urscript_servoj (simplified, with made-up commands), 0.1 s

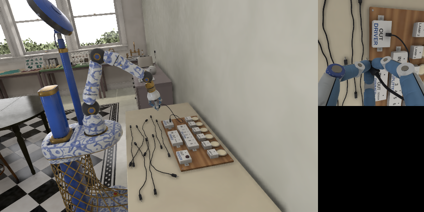R joints -13 13 -15 114 21 43 13, 503 44 192, 21 18 -96, 87 -48 10, 6, tips 0 -9 144, 12 3 145, -11 2 145. Torso joints 567. Base. Camera 347 -1290 750, 12 92 -38, 98 -16 -9
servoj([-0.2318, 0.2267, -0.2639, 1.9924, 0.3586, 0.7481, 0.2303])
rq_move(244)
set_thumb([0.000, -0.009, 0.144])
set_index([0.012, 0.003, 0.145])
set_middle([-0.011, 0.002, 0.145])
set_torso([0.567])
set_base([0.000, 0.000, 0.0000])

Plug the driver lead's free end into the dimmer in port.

servoj([-0.1644, 0.1805, -0.2783, 2.0247, 0.2790, 0.5998, -0.0222])
rq_move(255)
set_thumb([0.000, -0.007, 0.143])
set_index([-0.002, 0.000, 0.138])
set_middle([0.004, -0.001, 0.137])
